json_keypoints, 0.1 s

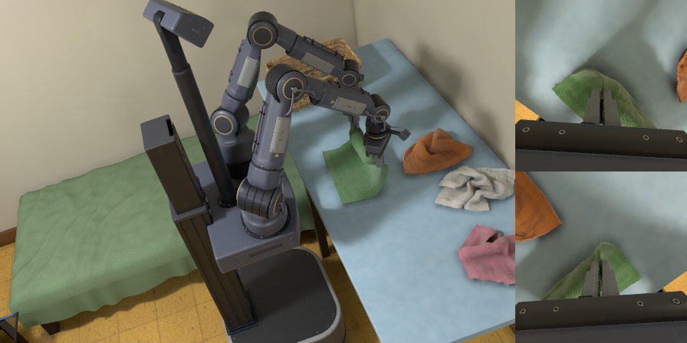R 468 -109 932, -1 0 -100, -67 -74 1, 3. L 467 106 931, -1 1 -100, 67 -75 -1, 3. Base. Camera 19 -1312 2201, 4 73 -68, 94 -25 -22
{"right": {"points": [468.4, -108.5, 1052.1, 475.3, -100.4, 932.0, 459.8, -117.6, 932.2]}, "left": {"points": [468.2, 104.8, 1050.6, 474.7, 96.8, 930.5, 459.2, 114.2, 930.7]}, "base": [0.0, 0.0, 0.000]}

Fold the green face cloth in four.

{"right": {"points": [490.7, -108.2, 1033.5, 497.8, -100.0, 913.4, 482.1, -117.5, 913.6]}, "left": {"points": [489.9, 104.4, 1032.4, 497.0, 96.2, 912.3, 481.1, 114.1, 912.5]}, "base": [-0.1, -0.1, 0.000]}
